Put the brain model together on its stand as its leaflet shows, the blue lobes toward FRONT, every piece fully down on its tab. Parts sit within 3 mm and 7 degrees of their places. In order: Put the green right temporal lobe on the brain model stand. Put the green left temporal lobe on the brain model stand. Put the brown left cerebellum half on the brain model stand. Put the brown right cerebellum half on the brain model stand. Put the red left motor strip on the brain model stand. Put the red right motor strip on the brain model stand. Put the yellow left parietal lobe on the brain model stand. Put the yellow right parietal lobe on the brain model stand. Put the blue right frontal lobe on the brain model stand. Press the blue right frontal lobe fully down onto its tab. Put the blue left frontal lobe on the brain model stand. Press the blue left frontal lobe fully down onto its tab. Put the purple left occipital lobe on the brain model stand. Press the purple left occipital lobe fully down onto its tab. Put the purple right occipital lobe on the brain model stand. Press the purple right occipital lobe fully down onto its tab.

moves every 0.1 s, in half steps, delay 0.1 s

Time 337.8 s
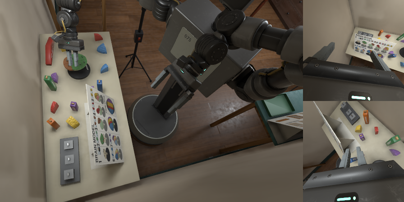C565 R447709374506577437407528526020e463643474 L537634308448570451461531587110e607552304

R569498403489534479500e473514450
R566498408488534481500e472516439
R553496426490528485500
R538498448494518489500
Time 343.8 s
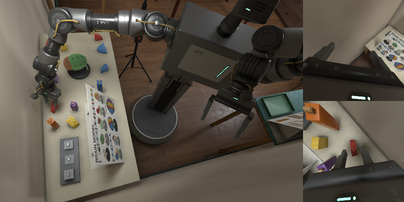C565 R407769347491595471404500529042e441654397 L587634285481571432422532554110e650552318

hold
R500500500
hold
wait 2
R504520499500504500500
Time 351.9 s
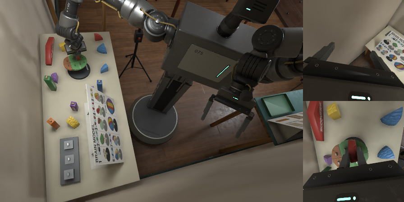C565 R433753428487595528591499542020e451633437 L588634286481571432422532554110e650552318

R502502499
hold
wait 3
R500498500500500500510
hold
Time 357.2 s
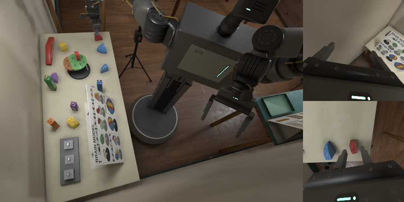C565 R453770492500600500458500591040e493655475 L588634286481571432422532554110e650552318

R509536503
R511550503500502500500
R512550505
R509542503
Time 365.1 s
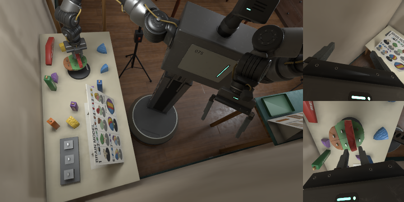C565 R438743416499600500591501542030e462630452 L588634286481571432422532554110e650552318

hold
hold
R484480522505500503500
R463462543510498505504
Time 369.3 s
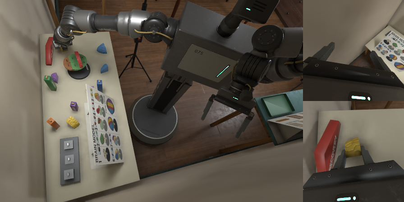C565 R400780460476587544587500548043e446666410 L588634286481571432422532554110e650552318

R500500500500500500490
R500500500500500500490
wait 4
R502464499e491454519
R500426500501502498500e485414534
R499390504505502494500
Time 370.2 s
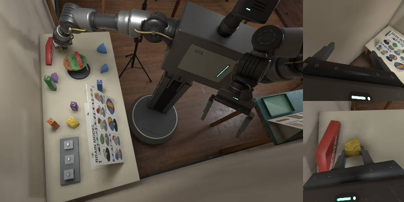C565 R400773460476586544588499548042e445658414 L587634286481571432422532554110e650552318

R504380501503502491500
R506372500505504490500
R507374496505504490500
R513384475505504490500
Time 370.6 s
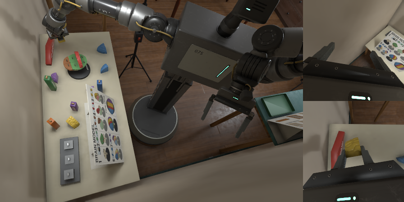C565 R401752460481586547588494547042e444641421 L588634286481570432422532554110e650552318

R524396453505504488500
R536422425505504488500
R543446406505502490500
R549474391507502489500
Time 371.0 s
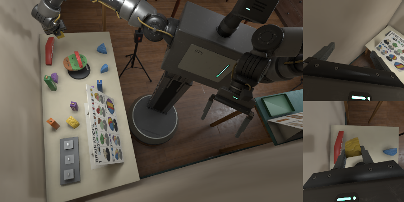C565 R406734450488586550589486544042e448625427 L588634286481570432422532554110e650552318

R550490389507504489500
R549506393505504488500
R545516401505504490500
R534530425504502493500
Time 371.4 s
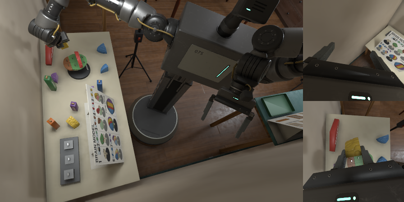C565 R416733428495585553588479542042e446628423 L588634285481571432422532554110e650552318

R525546451504502493500
R521558479502502493500
R520562498503502495500
R517548507
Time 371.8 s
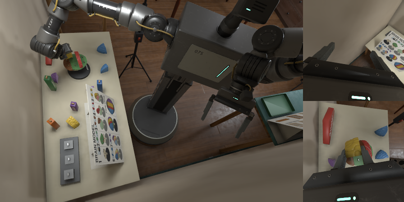C565 R421744420501583556588473540042e443641414 L587634285481571432422532554110e650552318

R512532507
R507514504
hold
hold
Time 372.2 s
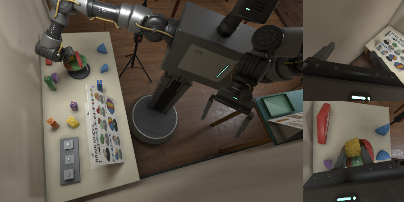C565 R423749421501583556588473540042e442644413 L587634286481571432422532554110e650552318

R502498499
hold
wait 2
R504502501
R505504503
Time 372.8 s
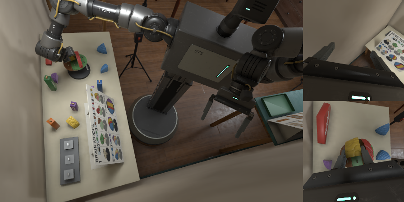C565 R423749421501583556588473540042e442644413 L587634286481571432422532554110e650552318

R505504503499500498500
R502502501
R502506499
R502510499
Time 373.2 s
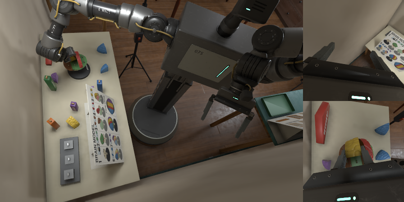C565 R424750421501583555587472540042e442644413 L588634286481571432422532554110e650552318

hold
hold
hold
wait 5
R502498499500500500510
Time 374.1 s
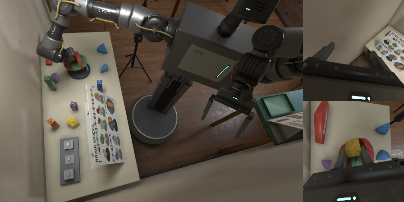C565 R424751421501583555587472540042e442645413 L587634286481571432422532554110e650552318

R502498499500500500506
R502490499
R500482500
R500476500
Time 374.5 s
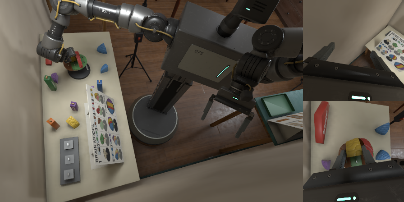C565 R424749421501583555587472540048e443643414 L588634286481571432422532554110e650552318

R500474500
R500474500
R500472500
R502472499
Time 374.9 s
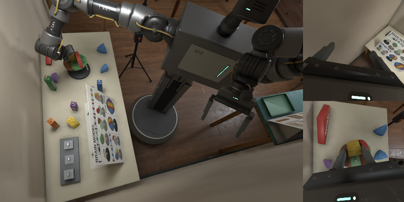C565 R424744421501583555587472540048e443640415 L588634286481571432422532554110e650552318

R502472499
R500480500
hold
R500496500
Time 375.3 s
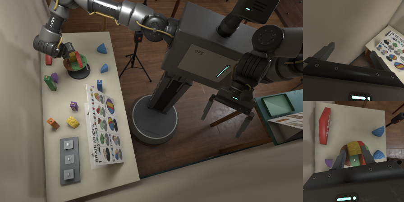C565 R424740421501583555587472540048e443637417 L588634286481571432422532554110e650552318

hold
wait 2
R501500502
R502500506 B502500500
R503500511 B505500500
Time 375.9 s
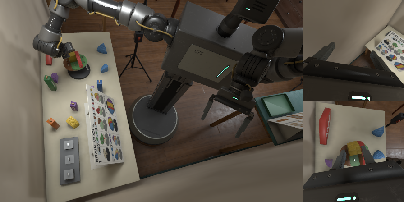C565 R424740421501583555587472540048e443637417 L588634286481570432422532554110e650552318

R505500515 B508500500
R508500519 B510500500
R508500520 B512500500
R508500527 B513500500
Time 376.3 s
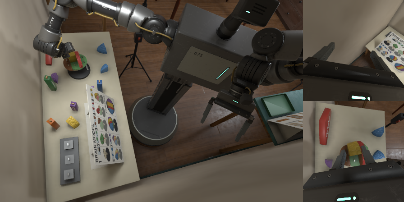C565 R424740421501583555587472540048e443636415 L587634282481571432422532554110e649552315

R509498531e505488517 B514500500
R510498533 B515500500
R509500531 B515500500
R509500531 B515500500
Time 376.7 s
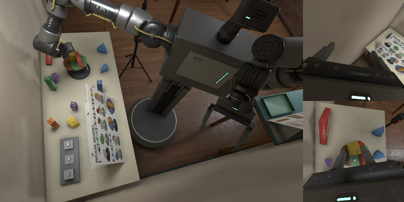C565 R424740421501583555587472540048e442632411 L585634275481571432422532554110e647552308

R509500529 B514500500
R508498527 B513500500
R507498525 B511500500
R508498520 B509500500
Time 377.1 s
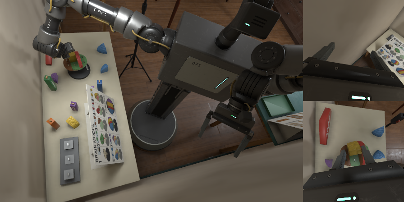C565 R424740421501583555587472540048e441630407 L583634269481571432422532555110e645552302

R507500515 B507500500
R503500511 B504500500
hold
hold
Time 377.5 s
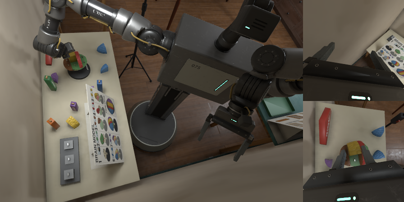C565 R424740421501583555587472540048e441629406 L582634268481571432422532555110e645552300

hold
hold
hold
hold
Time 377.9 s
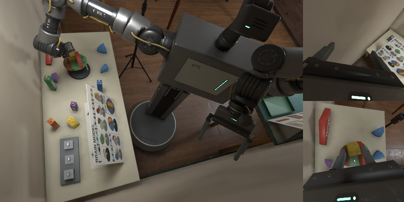C565 R424740422501583555587472540048e441629406 L583634268481571432422532554110e645552300

R504500465496498499500
R506500431491494497500
R510502401486490494500
R510502388484488494503
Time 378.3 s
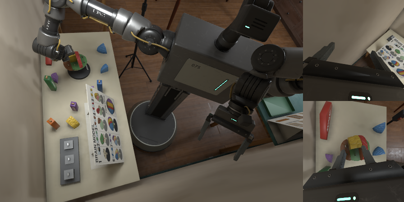C565 R425740410501586551585473545048e440630405 L583634268481570432422532554110e645552300

R511502382481488493500
R511502382479488494505
R512504381479486494500
R511506382480486496500
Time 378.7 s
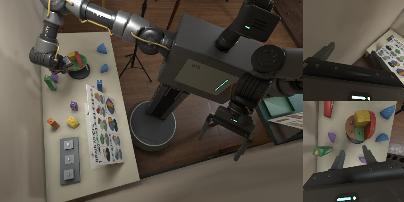C565 R427740390501592540581475554053e439633402 L582634268481571432422532554110e645552300

R511510382480486496500
R511514382480486496505
R511522384480486496500
R510530386480486498500
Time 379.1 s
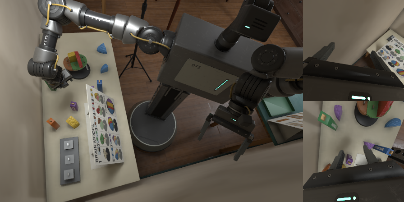C565 R429743366501596527574481565058e437640396 L583634268481571432422532554110e645552300

R510542388480486498500
R510554395480486498503
R509564403479486498500
R508572410479486500500
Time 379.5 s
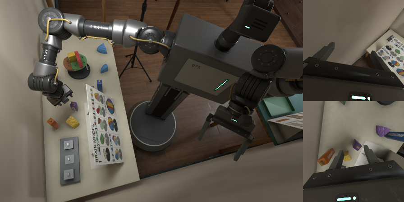C565 R431752344501599514567489573061e436650386 L583634268481571432422532554110e645552300

R507574419482486501500e505546455
R508570429484486501500
R507556452488490502500
R506542479492496500500
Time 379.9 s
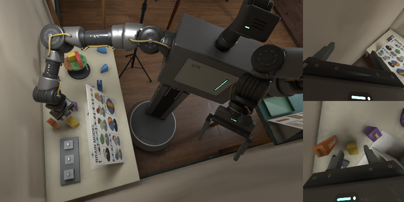C565 R433767328500600502559498581061e438662376 L582634268481571432422532554110e645552300

R505524494
R502508499498500501500
R500500500
hold
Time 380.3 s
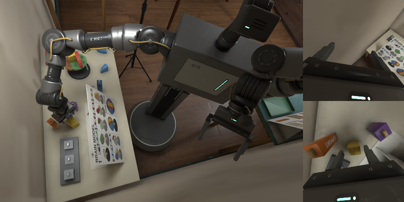C565 R433770327500600500559500581061e438664375 L582634268481571432422532554110e645552300

hold
R500500500
hold
R501500502
R501500502
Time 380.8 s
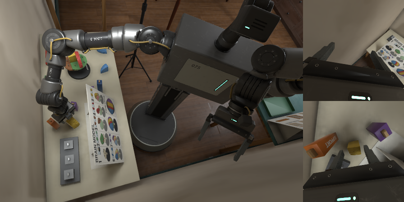C565 R433770327500600500559500581061e438663375 L583634268481571432422532554110e645552300

hold
R500500500
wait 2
R503520497
R507540494
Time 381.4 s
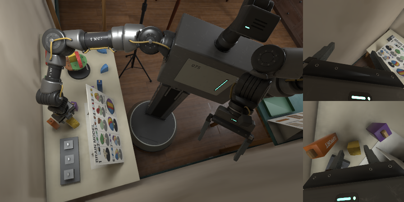C565 R433771327500600500559500581061e438664375 L583634268481571432422532554110e645552300

R508548493
R507538494
R507528496
R505518496
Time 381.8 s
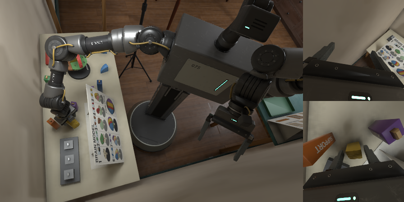C565 R434780326500600500559500581061e440670372 L582634268481571432422532554110e645552300

R504510499
R502504499
hold
R500500500500500500460
R500500500500500500460
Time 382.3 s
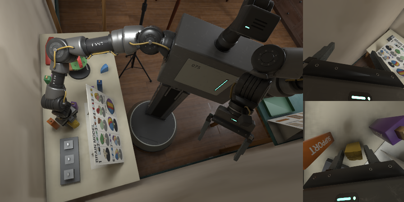C565 R435781326500600500559500581061e441671371 L583634268481571432422532554110e645552300

R500500500500500500460
hold
R500498500500500500460
R500498500500500500490
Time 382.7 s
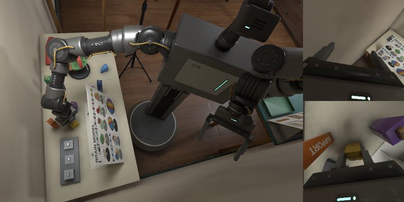C565 R435781326500600500559500581042e441671371 L582634268481571432422532554110e645552300

R500498500500500500490
R500500500500500500490
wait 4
R501470502
R500440508500502500500
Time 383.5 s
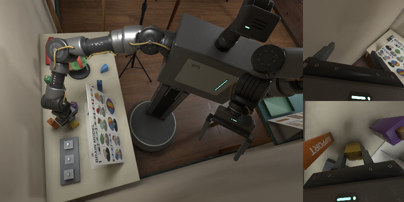C565 R435780326500600500559500581042e440670372 L582634268481571432422532554110e645552300

R497412524501508498500
R498402540504512493500
R495400554503514491500
R495402560504516493500
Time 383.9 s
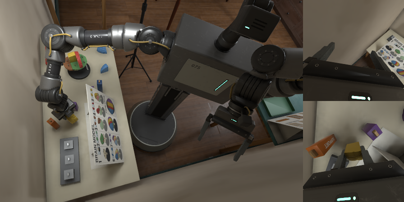C565 R434762332503600502564497577042e437657381 L583634268481571432422532554110e645552300

R492404565506516492500
R492406569506516492500
R492414578505516490500
R492422586506516492500
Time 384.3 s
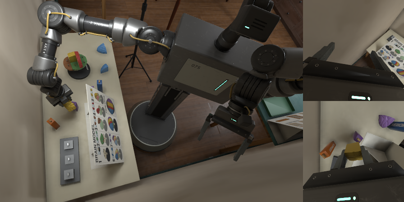C565 R433745344508600504571492570042e436646390 L582634268481571432422532554110e645552300

R491440597506514492500
R488454606506516492500
R487474610506516492500
R486490613507516494500e523452548
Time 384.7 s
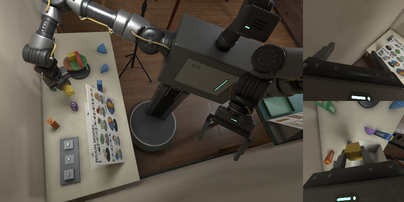C565 R430734366514599507578484560042e441628405 L583634268481571432422532554110e645552300

R486504613505514494500
R487514610505514494500
R488524612507514494500
R489530608507514494500
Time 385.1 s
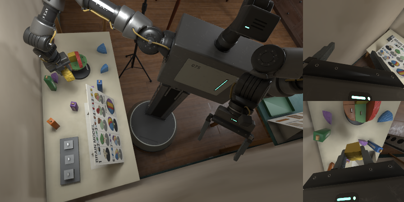C565 R428737389519598509583479552042e444622412 L583634268481571432422532554110e645552300

R488538606507514494500
R490544599507514494500
R496546585507512496500
R502540564506508498500
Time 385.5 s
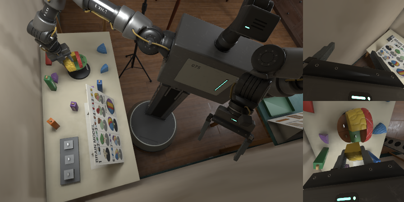C565 R426744406524596511586474544042e444624412 L582634268481571432422532554110e645552300

R506528540504504499500
R506518521
R507510508
R503504503
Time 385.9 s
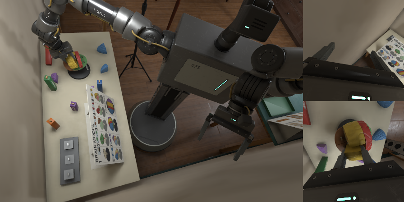C565 R426750414525596512587472541042e443628410 L582634268481571432422532554110e645552300

hold
hold
hold
R502502501
R503504503
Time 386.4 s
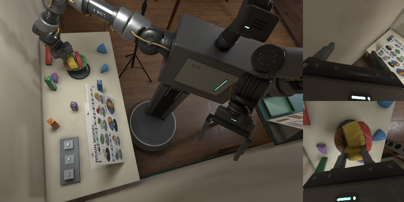C565 R427750414525596512587472541042e442628410 L582634268481571432422532554110e645552300

R503504503500498500500
hold
R502504501
R502508499
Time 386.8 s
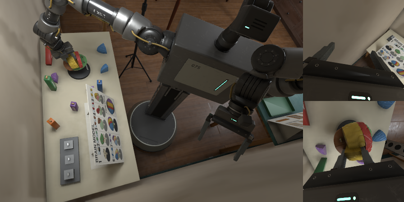C565 R427751415525596512587472541042e442629410 L582634268481571432422532554110e645552300

R500508500
hold
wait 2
R500500500500500500510
R500498500500500500506
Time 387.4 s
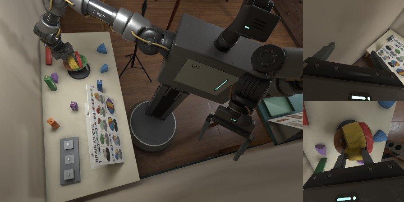C565 R427752415525596512587472541042e442630409 L582634268481571432422532554110e645552300

R500490500
R500482500
R502476499
R502474499
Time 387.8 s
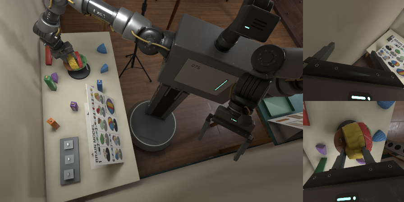C565 R427750415525596512587472541048e443627410 L582634268481571432422532554110e645552300

R501472502
R500474500
R500472500e508484514
R502472499
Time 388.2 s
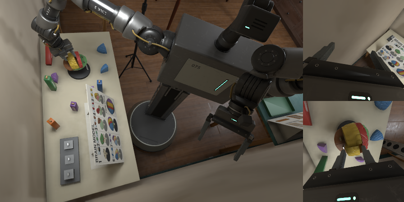C565 R427744415525596513587472541048e444623412 L583634268481571432422532554110e645552300

R502480499
hold
R500498500
hold
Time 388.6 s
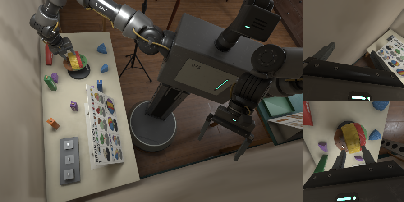C565 R427742415525596512587472541048e445622414 L583634268481571432422532554110e645552300

hold
hold
hold
R526500484499500504500
R555500467498498507504
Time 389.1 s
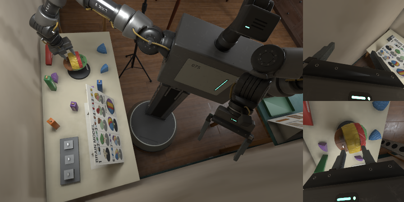C565 R427742415525596512587472541048e445622414 L582634268481571432422532554110e645552300

R580498453497498511500
R589500448496498514506
R596504452496498516500
R598514464496496516505
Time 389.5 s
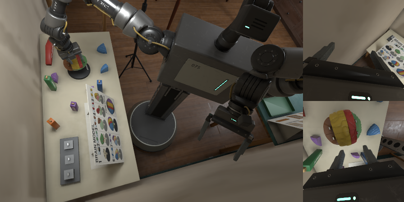C565 R443742406517598511588480543057e448617418 L583634268481571432422532554110e645552300

R595526490496496516500e503512510
R591542517496496516506e498528507
R575552547496496516500
R561558565496496516504e480546481
